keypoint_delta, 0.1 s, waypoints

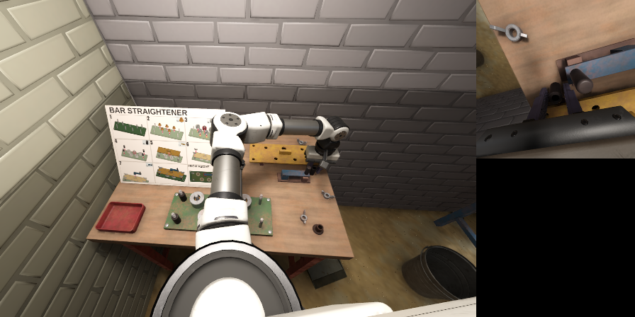R 316 602 452, 0 100 0, -99 0 11, 30. Base. Camera 628, 0 76 65, 100 0 0

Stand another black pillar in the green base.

R500499500470500504529500497 B500500500
